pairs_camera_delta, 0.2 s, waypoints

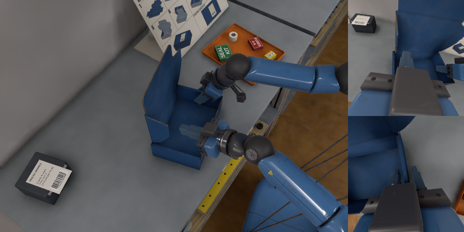R 93 -70 1183, -41 33 85, 35 -81 48, 34. L 32 39 979, -80 -20 57, 51 -74 44, 0. Base. Camera 1818, -4 -53 -85

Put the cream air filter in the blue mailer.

R: position x=+11 y=-45 z=-59 rotation rx=+0.7 ry=-1.1 rz=+0.4 grip=+26 | L: position x=-1 y=+0 z=+2 rotation rx=-0.1 ry=+0.0 rz=+0.0 | base forward=+0 left=+0 turn_left=+0.0
